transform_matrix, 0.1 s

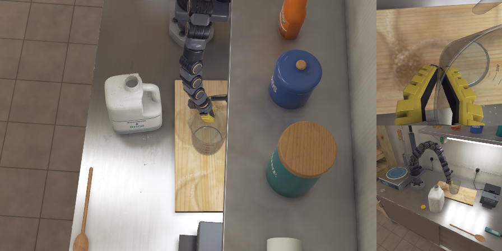R 386 78 117, 4 35 -94, 100 -10 0, 0. Camera 1089 -8 1746, -38 1 -93, -6 100 4
matrix: 0.088 0.995 0.038 0.386 0.933 -0.096 0.348 0.078 0.350 0.005 -0.937 0.117; gripper: 0.000

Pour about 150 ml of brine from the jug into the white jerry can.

matrix: 0.119 0.992 0.045 0.386 0.928 -0.127 0.350 0.075 0.353 0.000 -0.936 0.126
